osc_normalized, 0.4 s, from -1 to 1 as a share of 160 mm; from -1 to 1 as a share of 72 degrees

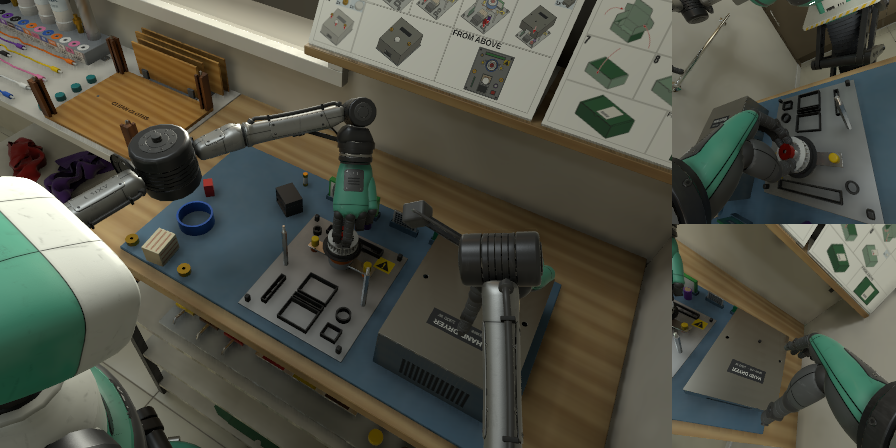R 581 -208 259, 0 -1 -100, 98 19 0, 96, tips 15 -12 123, 21 106 124, 4 106 125, -13 107 122, -28 104 102. L 590 97 104, 0 0 -100, 64 77 0, 22, tips 14 -27 125, 24 -63 125, 7 -65 126, -10 -42 56, -22 -42 51. Base. Camera 179 -357 811, 44 50 -75, 78 -62 4

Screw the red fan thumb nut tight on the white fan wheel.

[0.000, 0.000, 0.000, 0.000, 0.000, 0.000, -1.00, 0.000, 0.000, 0.000, 0.000, 0.000, 0.000, 0.000, 0.000, 0.000, 0.000, 0.000, 0.000, 0.000, 0.000, 0.000, 0.000, -0.001, 0.002, 0.000, 0.000, 0.000, 0.30, 0.000, 0.030, 0.000, 0.000, -0.044, -0.001, -0.006, -0.032, 0.000, 0.001, 0.018, 0.042, 0.000, 0.013, 0.038, 0.000, 0.000, 0.000]
